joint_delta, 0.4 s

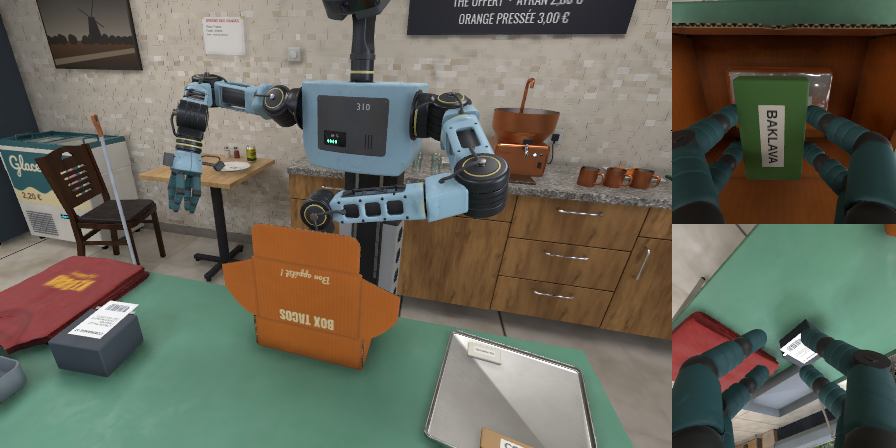R joints 32 99 -36 136 78 -67 -15, 401 -334 1047, 35 0 -94, 47 87 18, 28, tips 18 -22 131, 19 22 131, -19 22 131, -19 -22 131. L joints 71 28 -97 103 70 -79 -3, 398 53 886, 0 0 -100, -14 99 0, 50, tips 19 23 130, 19 -43 131, -19 -43 131, -19 23 131. Torso joints 773. Base. Camera 967 349 1364, -83 -38 -41, -42 91 2

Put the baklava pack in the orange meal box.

R500500500500500500500499t500499500i500500500m500500500r500499500 L446484470439450557483485t500490497i500518499m500518499r500484495 B500500500
